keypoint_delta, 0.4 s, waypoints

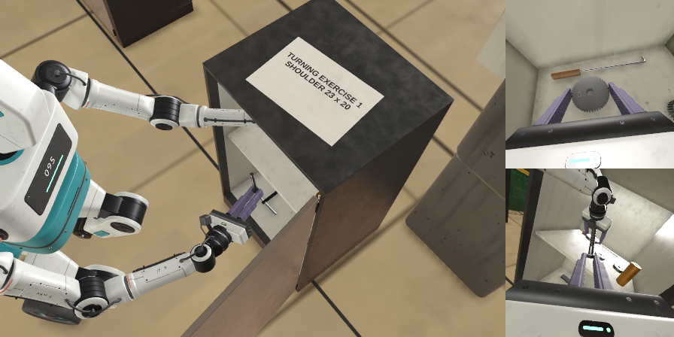R -6 1290 617, 55 16 82, 81 -33 -48, 17. L 188 1322 879, 58 71 40, 56 0 -83, 91. Camera 1878, -1 88 48, 100 1 0

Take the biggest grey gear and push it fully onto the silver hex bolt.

R500500500513493492485504508 L392453424521460466558495461
